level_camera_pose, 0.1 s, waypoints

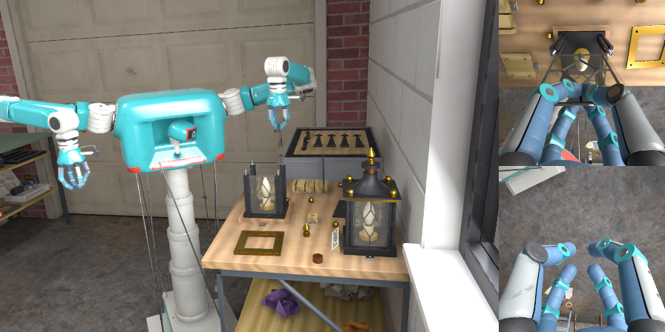R -599 419 1236, 0 100 0, -72 0 -69, 22, tips 0 -18 123, 18 0 124, 0 18 124, -17 0 123. L 91 301 1414, 0 100 0, 54 0 -84, 2, tips 0 8 123, 8 0 122, 0 -7 123, -7 0 123. Base. Camera 645, -2 30 95, 100 6 0
R350605559500600500428500431022t500500500i500500500m500500500r500500500 L523575604500600500554500416002t500500500i500500500m500500500r500500500 B500500500

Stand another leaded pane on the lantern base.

Rt500499499i500500499m500501499 L523578603500600501554500416000t499484490i479501486m498522485r525501483
